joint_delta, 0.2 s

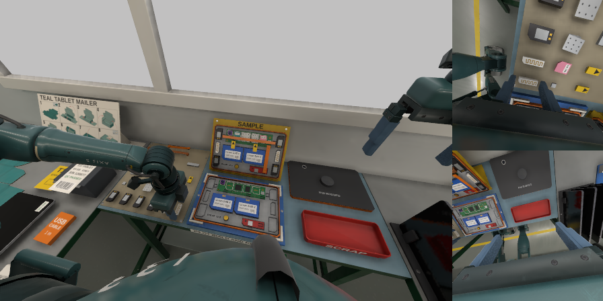R joints 119 59 -95 112 -68 103 -125, 386 -255 1058, 0 0 -100, 0 -100 0, 110. L joints 88 58 -114 128 -108 71 -17, 327 220 779, 0 1 -100, 100 0 0, 48. Torso joints 333. Base. Head 12 43. Camera 110 17 1265, 71 15 -69, 21 -98 0

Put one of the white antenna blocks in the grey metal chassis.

L496499498498495496500500
